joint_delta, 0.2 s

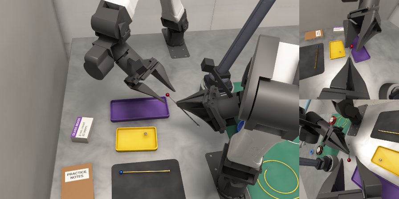R joints 51 26 92 70 42 113, 178 88 122, -63 40 -67, 75 52 -41, 36. L joints 119 -19 151 59 146 -86, 144 109 104, 78 -30 -55, -45 -88 -14, 2. Camera 303 583 635, -11 -68 -72, -99 16 0

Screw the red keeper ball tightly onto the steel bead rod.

R500519475505500369500 L500500500500500500498
